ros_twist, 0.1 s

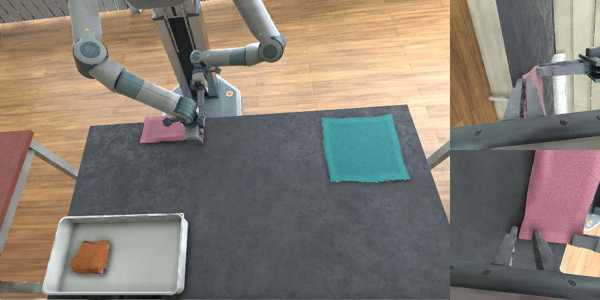R 569 126 16, -14 0 -99, -99 0 14, 31. L 451 128 9, 94 0 -35, 35 0 94, 6. Base. Camera 1167 357 1056, -45 -11 -89, 0 99 -12

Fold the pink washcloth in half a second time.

right_twist: {linear: {x: 0.000, y: 0.000, z: 0.000}, angular: {x: 0.00, y: 0.00, z: 0.00}}
right_gripper: {position: 0.023}
left_twist: {linear: {x: 0.009, y: 0.002, z: 0.040}, angular: {x: 0.00, y: 0.00, z: 0.00}}
left_gripper: {position: 0.004}
cmd_vel: {linear: {x: 0.000, y: 0.000}, angular: {z: 0.00}}
